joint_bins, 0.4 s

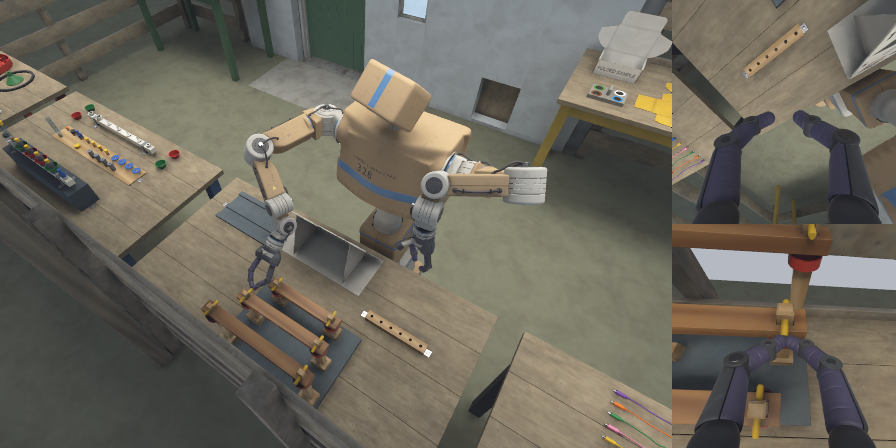R joints 98 20 -123 92 -37 -45 -118, 605 -185 1055, 82 1 -58, 1 -100 1, 0, tips 0 -5 146, 0 7 147. L joints 145 35 -117 126 -73 37 -127, 307 263 1203, 2 4 -100, -53 -85 -5, 20, tips 0 19 146, 0 -18 147. Torso joints 619. Base. Camera 937 445 2200, -49 -38 -79, -57 82 -4

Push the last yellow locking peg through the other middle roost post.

134 134 134 148 113 121 140 0 128 123 129 128 134 130 128 128 128 128 128 128 128 42 128 128 128 128 128 128 128 128 128 128
